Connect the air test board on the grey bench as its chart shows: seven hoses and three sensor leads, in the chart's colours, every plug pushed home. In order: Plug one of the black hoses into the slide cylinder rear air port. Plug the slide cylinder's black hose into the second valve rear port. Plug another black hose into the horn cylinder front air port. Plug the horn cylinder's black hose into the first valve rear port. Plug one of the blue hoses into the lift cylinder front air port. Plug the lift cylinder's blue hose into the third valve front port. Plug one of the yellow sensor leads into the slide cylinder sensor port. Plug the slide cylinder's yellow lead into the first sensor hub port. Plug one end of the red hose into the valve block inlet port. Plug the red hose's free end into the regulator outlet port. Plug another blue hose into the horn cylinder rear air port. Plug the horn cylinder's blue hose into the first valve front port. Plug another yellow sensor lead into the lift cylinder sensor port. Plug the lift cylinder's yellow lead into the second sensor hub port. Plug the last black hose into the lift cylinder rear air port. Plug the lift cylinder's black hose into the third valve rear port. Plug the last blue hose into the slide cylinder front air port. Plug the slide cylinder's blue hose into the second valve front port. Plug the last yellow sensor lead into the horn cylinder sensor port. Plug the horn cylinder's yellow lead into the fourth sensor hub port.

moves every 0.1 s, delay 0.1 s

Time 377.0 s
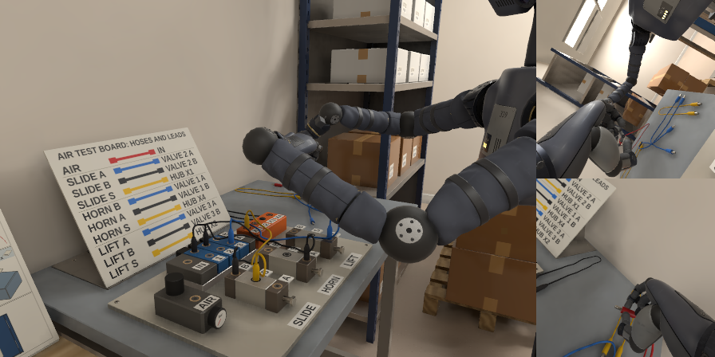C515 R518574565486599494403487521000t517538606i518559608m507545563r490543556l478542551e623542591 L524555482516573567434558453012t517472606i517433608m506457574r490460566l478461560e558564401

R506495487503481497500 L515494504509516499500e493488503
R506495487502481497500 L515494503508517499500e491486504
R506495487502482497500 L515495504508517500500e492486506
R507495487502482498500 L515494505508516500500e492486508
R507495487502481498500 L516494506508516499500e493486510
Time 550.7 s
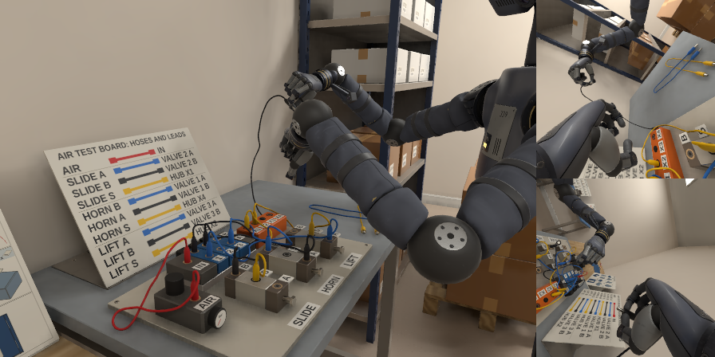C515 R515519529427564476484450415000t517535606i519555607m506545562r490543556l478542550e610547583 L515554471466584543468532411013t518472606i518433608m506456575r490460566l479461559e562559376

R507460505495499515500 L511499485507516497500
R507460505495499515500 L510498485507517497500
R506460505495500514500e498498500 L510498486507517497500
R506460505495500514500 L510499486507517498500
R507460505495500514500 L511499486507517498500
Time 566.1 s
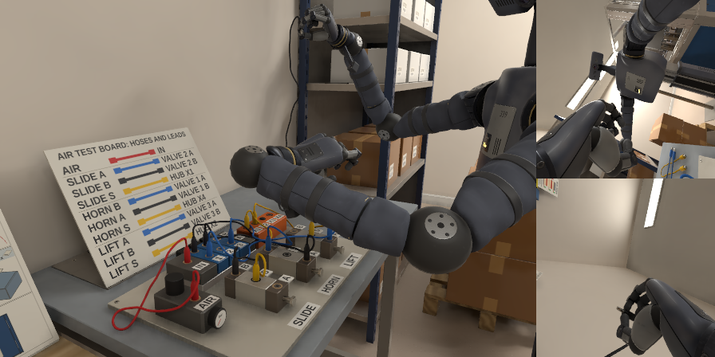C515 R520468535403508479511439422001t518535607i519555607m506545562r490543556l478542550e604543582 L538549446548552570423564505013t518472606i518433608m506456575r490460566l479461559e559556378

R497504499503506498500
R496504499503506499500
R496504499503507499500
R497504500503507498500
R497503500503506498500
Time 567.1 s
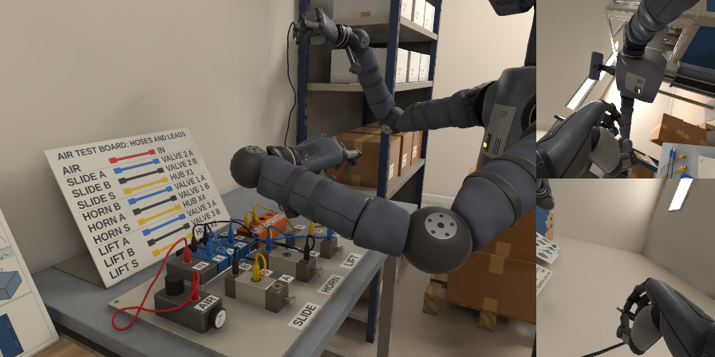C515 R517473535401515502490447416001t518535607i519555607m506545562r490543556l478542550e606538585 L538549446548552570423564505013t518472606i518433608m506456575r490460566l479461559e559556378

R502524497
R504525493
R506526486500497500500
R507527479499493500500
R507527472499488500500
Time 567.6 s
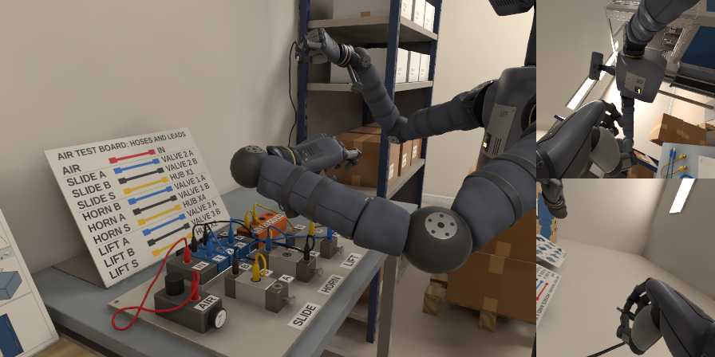C515 R518487531401515499493447415001t518535607i519555607m506545562r490543556l478542550e612546585 L538549446548552570423564505013t518472606i518433608m506456575r490460566l479461559e559556378

R508527467498483500500
R509526467498482499500
R509526470498482499500
R509526473498481500500
R509525477498481500500 L500500502
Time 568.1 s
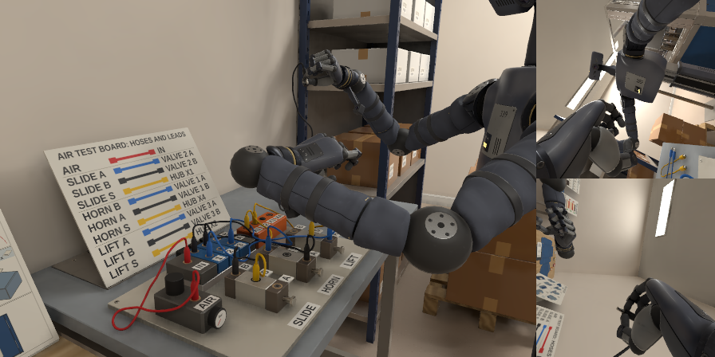C515 R523502512406515468519444419000t517535606i519555607m506545562r490543556l478542550e614555582 L538549446548552570423564505013t518472606i518433608m506456575r490460566l479461559e559556378

R510525481498482499500 L501500512
R511525484498482499500 L502500523
R512525486497481500500 L503499533
R512525488497481500500 L502499540e492500524
R512524489498482500500 L502500542e492499526
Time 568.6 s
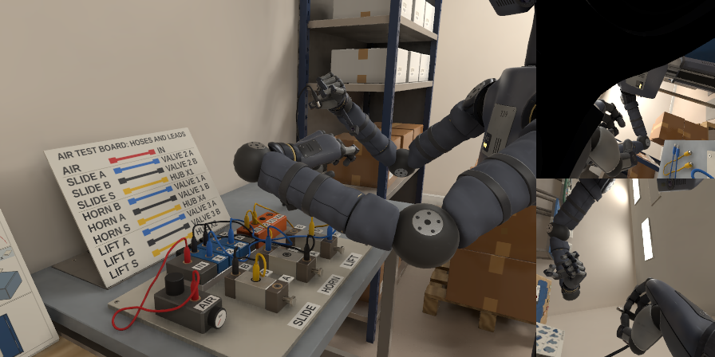C515 R530516501424513437545440434000t517535606i519555607m506545562r490543556l478542550e612571569 L539549457548552570423564505013t518472606i518433608m506456575r490460566l479461559e558557384

R511524488498482500500 L502500540e493498526
R511525487498482499500 L502500534
R511525487499482499500 L502500525
R511525487499482500500 L501500513
R511525487498481500500
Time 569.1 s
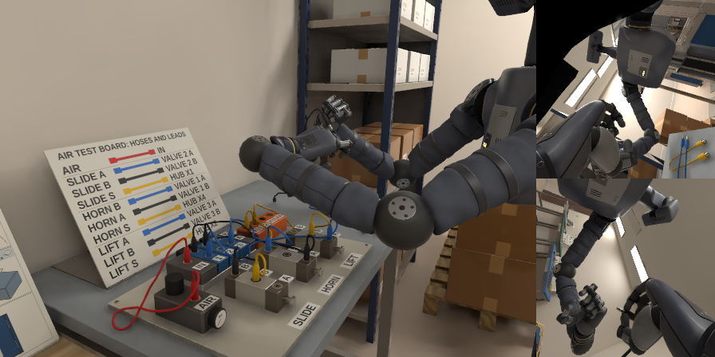C515 R537530494450510414564438455000t517535606i519555607m506545562r490543556l478542550e610578559 L540549475549553570423564505013t518472606i518433608m506456575r490460566l479461559e554556397

R511525486498481499500
R511524486498482499500e490501487
R511524486498482500500e490500487
R510524487499482500500
R509521489499485500500
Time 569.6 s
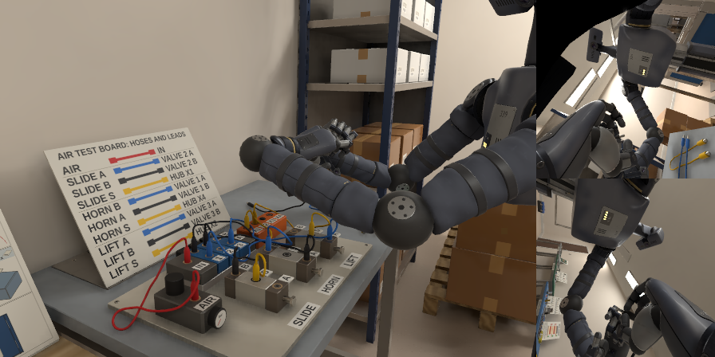C515 R545544486483505402575436483000t517535606i519555607m506545562r490543556l478542550e605580551 L540549476548552570423564505013t518472606i518433608m506456575r490460566l479461559e554556398

R507516491499488500500
R504509495500493500500
hold
hold
hold
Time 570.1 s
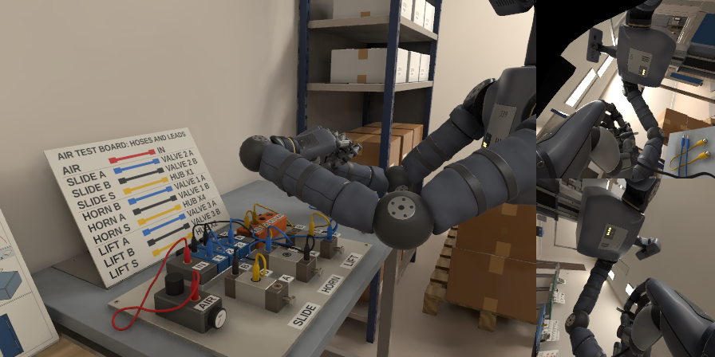C515 R548550483497504400577436495000t517535606i519555607m506545562r490543556l478542550e601580545 L540549475548552570423564505013t518472606i518433608m506456575r490460566l479461559e554556398

hold
hold
L508497508499501502500
L514495516498502504500
R501500500 L515496521498502505500
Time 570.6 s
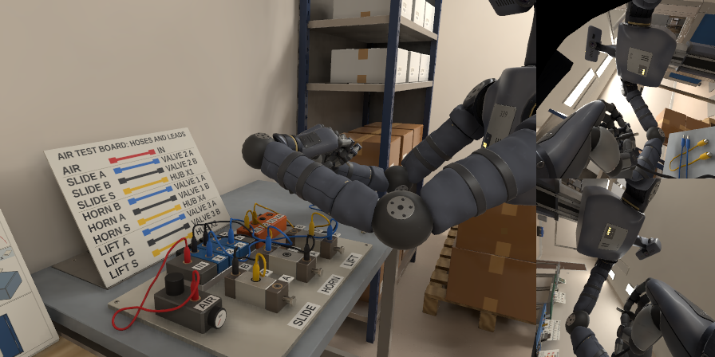C515 R548550483497505400577436495000t517535606i519555607m506545562r490543556l478542550e601580545 L542549478548554569422563505013t518472606i518433608m506456575r490460566l479461559e554556398

L512497523498502504500
L507499520e497495512
L503500516
L501500509
hold
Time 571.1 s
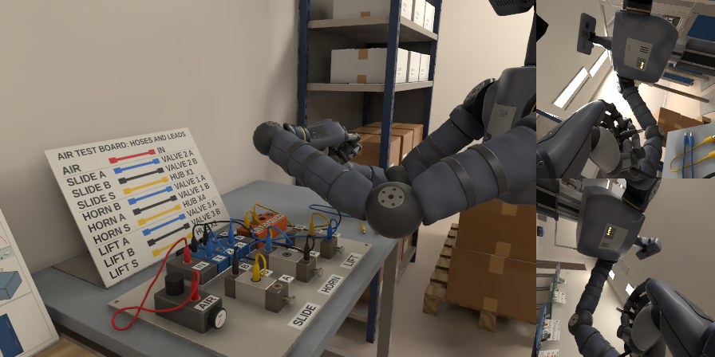C515 R548550483497505400577436495000t517535606i519555607m506545562r490543556l478542550e601580545 L547548488547558567420559506013t518472606i518433608m506456575r490460566l479461559e553555405

Lm500501499
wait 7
Lm500500501
hold
Lm500499501
hold
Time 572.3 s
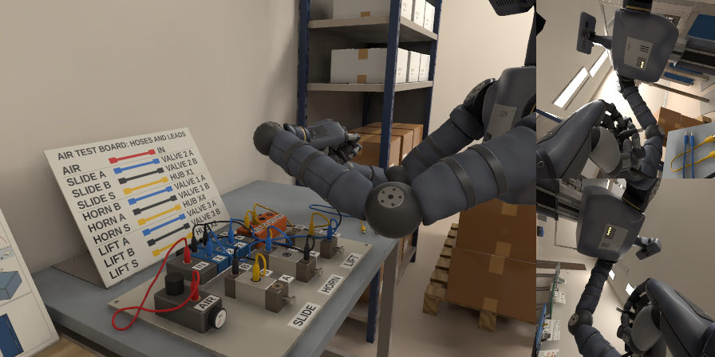C515 R548550483497505400577436495000t517535606i519555607m506545562r490543556l478542550e601580545 L547548488547558567419559505013t518472606i518433608m506457574r490460566l479461559e553555405

hold
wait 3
Lm500500499
hold
hold
Lm500501500
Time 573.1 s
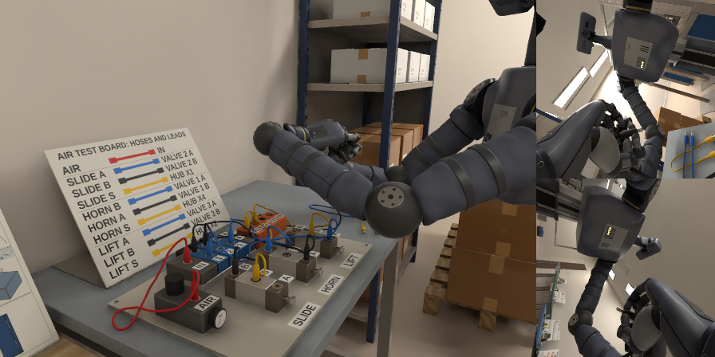C515 R548550483497505400577436495000t517535606i519555607m506545562r490543556l478542550e601580545 L547548488547558567419559505013t518472606i518433608m506456574r490460566l479461559e553555405

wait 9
Rt502519489i505481485
hold
hold
Lm499499500
hold
hold
hold
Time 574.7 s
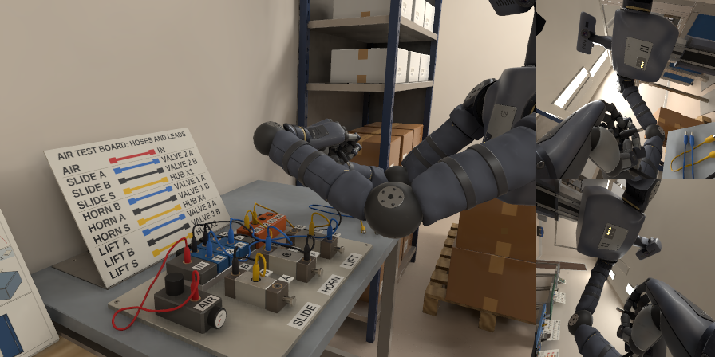C515 R548550483497505400577436495000t517535606i519555607m506545562r490543556l478542550e601580545 L547548488547558567419559505013t518472606i518433608m505456574r490460566l479461559e553555405

Lm500500501
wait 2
Lm501500500
Lt500495500i500505500
hold
Li500505500
Li501505500
Li501505500
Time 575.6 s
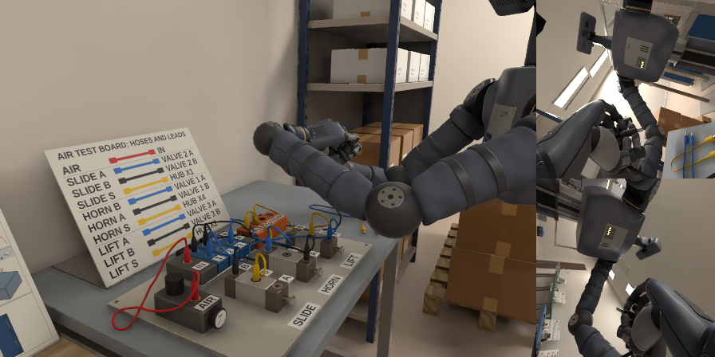C515 R548550483497505400577436495000t517535606i519555607m506545562r490543556l478542550e601580545 L547548488547558567419559505006t518468606i518438608m506456574r490460566l479461559e553555405

Lt500499500i501505500
Lt500497500i500505500
Lt500496500i499500500
Lt500497498i500504498
Lt501489494i502512493m500500497r500500498l500500498
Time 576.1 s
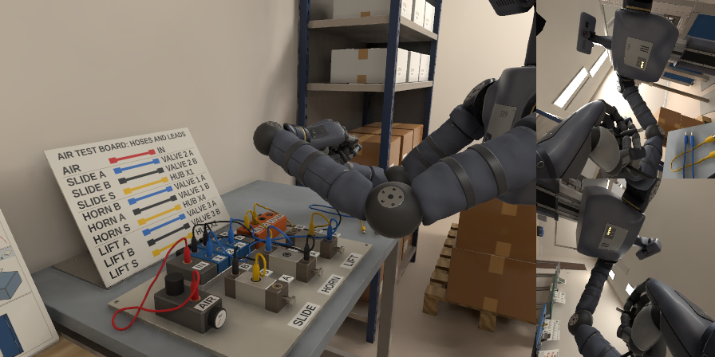C515 R548550483497505400577436495000t517535606i519555607m506545562r490543556l478542550e601580545 L547548488547558567419559505002t518466607i518443608m506456574r490460566l479461559e553555405

Lt502482489i504518488r500500497
Lt503480487i505520486m500500497l501500497
Rt501511495i503488493 Lm500500497r500500497
Rt500501500i500499500 Lt503480487m500500497r500500497l501499497
Rt500499500i500501500 Lt502483490i504517489m500500497r500500497
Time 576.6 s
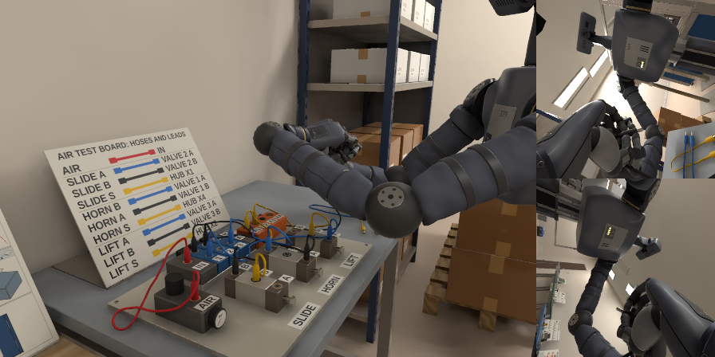C515 R548550483497505400577436495000t517535606i519555607m506545562r490543556l478542550e601580545 L547548488547558567419559505000t518465606i519444608m507456571r490460563l479461556e553555405

Rt500498500i500503500 Lt501487493i503514492m500500497r500500497l500500498
Rt500497499i500503500 Lt500491495i502511494m500500497r500500497l500500498
Rt500494500i499508500m500499502r500499502l500499501 Lm500500497l500500498
Rt500494500m500498507r500499504l500499503 Lt501490495m500500497r500499498l500499498
Rt500498500m500498508r500497504l501498506 Lm500500497
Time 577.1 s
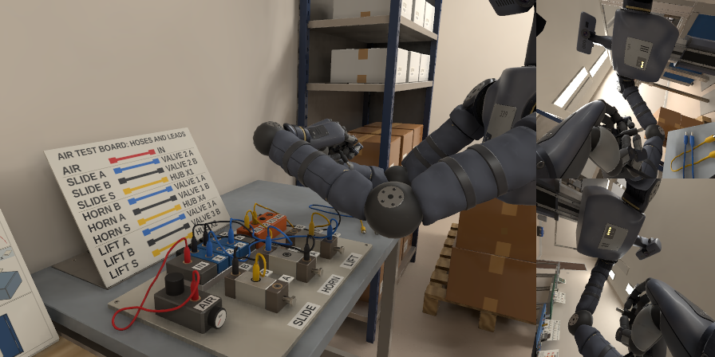C515 R548550483497505400577436495007t517530606i518560608m506545563r490543556l478542551e601580545 L547548488547558567420559505000t518465606i518444608m507456566r491460559l479460553e553555406

Rm500499507r500499506
Rm500500505r500499503l500499502 Lt501489494i502512493m500499498r499499499l500499499
R500500505t500498500i500502500m500501504r500500502l500500502 Lt501488494
R499500516t500498500r500500502 Lr499499499
R497501523 Lt502487493i497512493r500499499
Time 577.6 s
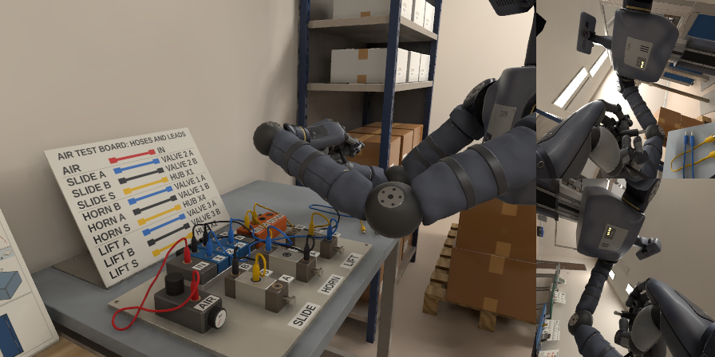C515 R548550484497505400577436495012t517528607i518566608m506543573r490540562l478539556e601580546 L547548488547558567420559505001t517466607i524444608m507455563r490459557l478459551e553555406

R495504524r500500502l500500502 Lr500498499
R495504518r500500502
R497502508r500500502 Li503513492
Rl501500501
hold
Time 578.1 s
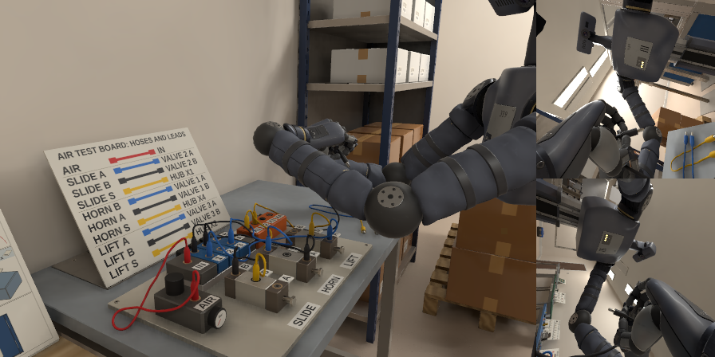C515 R546551494497504400577436495014t517526607i518567608m506544574r490540565l478539559e601578549 L547548488547558567420559505001t517465606i518444609m507455562r490457556l478459551e553555406

hold
R496503503503503496500
R491506505506507493500e506498513
R488507507508510491500
R487507509509511490500
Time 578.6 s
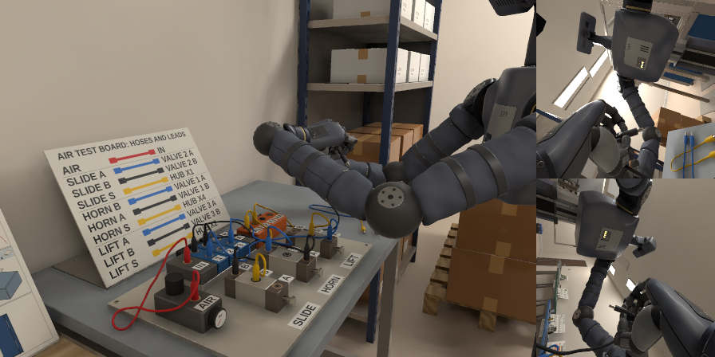C515 R544553495493509401573432488014t517526607i518567608m506544574r490540566l479539560e602577551 L547548488547558567420559505001t517465606i518444609m507455562r490457556l478459551e553555406

R486508509510511489500
R486509509510511489500
R486509508510512489500
R485508508510512489500
R485508508510512489500
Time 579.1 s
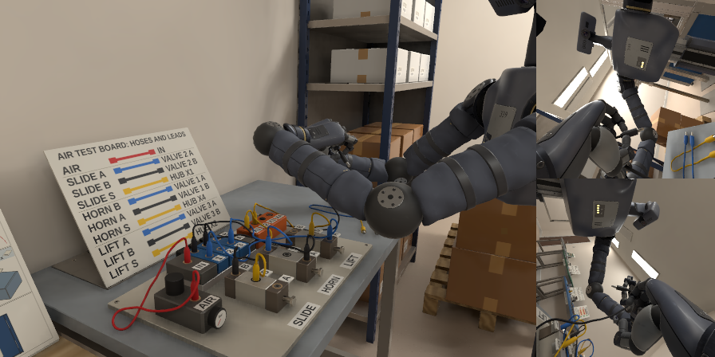C515 R535558500476531408552424461014t517526607i518567608m506544574r490540566l479539560e606575559 L547548488547558567420559505001t517465606i518444609m507455562r490457556l478459551e553555406

R485508508510512489500
R486508508510511489500
R485508508510511489500
R485508508510512489500e503489514
R485508508510512490500e502488513
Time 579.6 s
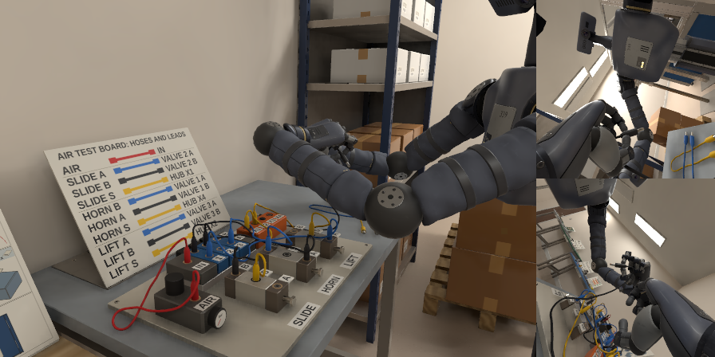C515 R526564505467554422524425438014t517526607i518567608m506544574r490540566l479539560e608572565 L547548488547558567420559505001t517465606i518444609m507455562r490457556l478459551e553555406

R485508508510512490500e500488511
R484508507510512489500
R484508507510511489500
R484508508510511489500
R484509508510512489500
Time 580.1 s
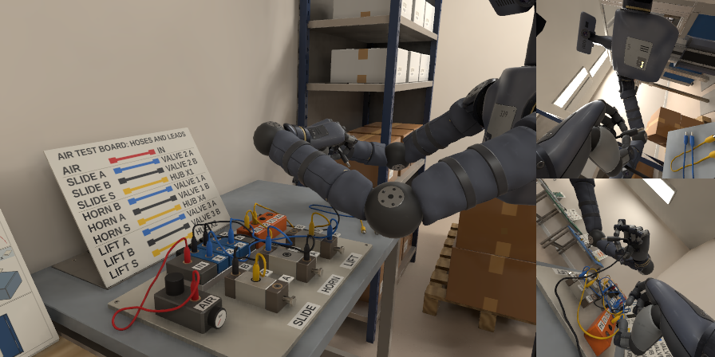C515 R517569510466574442494437423014t517526607i518567608m506544574r490540566l479539560e607565571 L547548488547558567420559505001t517465606i518444609m507455562r490457556l478459551e553555406

R484509507510512490500
R484508507510511490500
R484508507510511489500
R483509507510512489500
R483509507511512489500
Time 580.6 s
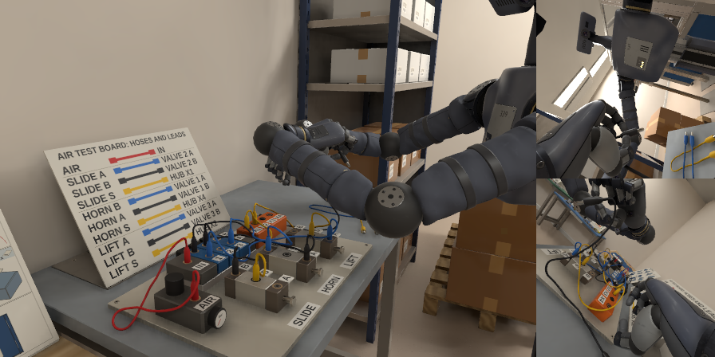C515 R509575515473590465464457417014t517526607i518567608m506544574r490540566l479539560e602557573 L547548488547558567419559505001t517465606i518444609m507455562r490457556l478459551e553555406

R483509507511511489500
R483509507510511489500
R483509507510512490500
R483511507510511490500
R484517506510510490500
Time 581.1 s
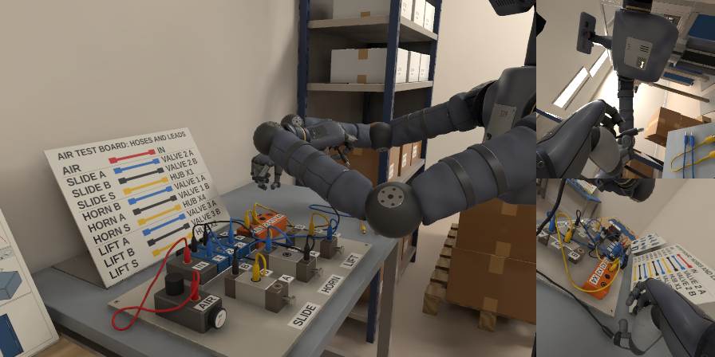C515 R499581520488599487440483422014t517526607i518567608m506544574r490540566l479539560e592549569 L547548488547558567419559505001t517465606i518444609m507455562r490457556l478459551e553555406

R487523505508509492500
R492528503505506496500
R498529501502502499500e498506495
R501518500
R500505501
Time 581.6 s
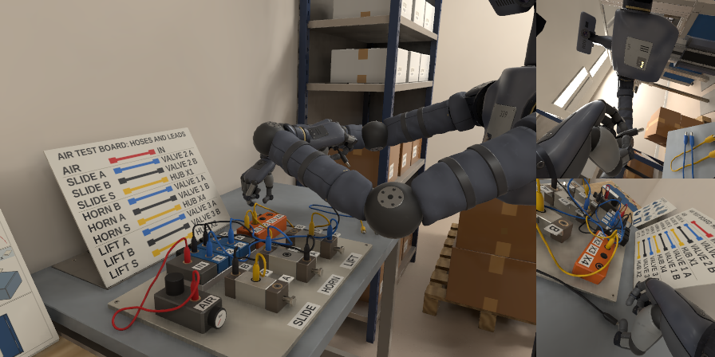C515 R494594523500600500429500430014t517526607i518567608m506544574r490540566l479539560e586547562 L547548488547558567420559505001t517465606i518444609m507455562r490457556l478459551e553555406

R500500500500500500500
hold
R500500500
R503506502500503500500
R505514503500506500500
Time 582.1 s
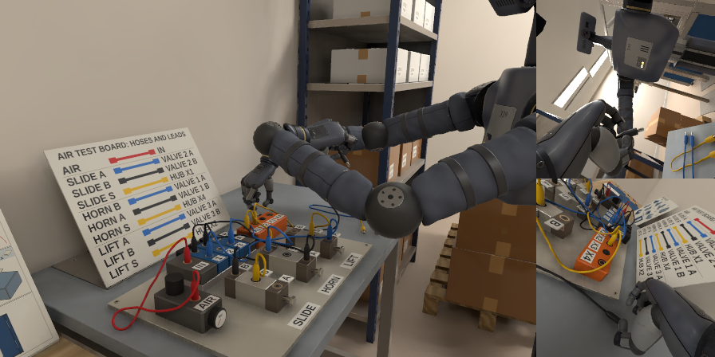C515 R494595523500600500429500430014t517526607i518567608m506544574r490540566l479539560e586548562 L547548488547558567419559505001t517465606i518444609m507455562r490457556l478459551e553555406

R504519502500505500500
R501518500
R500511499
hold
hold
